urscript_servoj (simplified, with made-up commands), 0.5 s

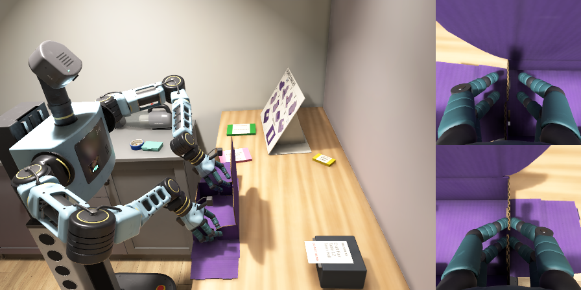R joints 93 42 -115 121 -139 66 3, 495 -116 880, 58 3 -81, 6 -100 0, 0, tips 18 -5 129, 19 7 130, -19 6 130, -19 -7 130. L joints 97 37 -112 118 -131 72 6, 509 108 914, 58 4 -81, 6 -100 -1, 30, tips 19 23 130, 19 -23 131, -19 -22 131, -19 22 131. Torso joints 683. Base. Camera 643 -847 1643, -13 85 -51, 99 9 -9
right: servoj([1.6208, 0.7251, -2.0007, 2.1111, -2.4242, 1.1559, 0.0476])
right: rq_move(255)
right: set_thumb([0.018, -0.005, 0.129])
right: set_index([0.019, 0.007, 0.130])
right: set_middle([-0.019, 0.006, 0.130])
right: set_ring([-0.019, -0.007, 0.130])
left: servoj([1.6928, 0.6392, -1.9540, 2.0583, -2.2896, 1.2624, 0.1009])
left: rq_move(186)
left: set_thumb([0.019, 0.023, 0.130])
left: set_index([0.019, -0.023, 0.131])
left: set_middle([-0.019, -0.022, 0.131])
left: set_ring([-0.019, 0.022, 0.131])
set_torso([0.683])
set_base([0.000, 0.000, 0.0000])

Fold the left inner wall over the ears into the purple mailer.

right: servoj([1.6108, 0.7169, -2.0058, 2.0904, -2.4174, 1.1433, 0.0400])
right: set_thumb([0.018, 0.012, 0.120])
right: set_index([0.019, -0.021, 0.112])
right: set_middle([-0.019, -0.021, 0.112])
right: set_ring([-0.019, 0.020, 0.112])
left: servoj([1.8157, 0.9414, -1.8024, 2.0570, -1.7621, 1.2743, -0.3689])
left: rq_move(172)
left: set_thumb([0.019, 0.027, 0.131])
left: set_index([0.019, -0.027, 0.131])
left: set_middle([-0.019, -0.028, 0.131])
left: set_ring([-0.019, 0.027, 0.131])
set_base([0.000, 0.000, 0.0001])
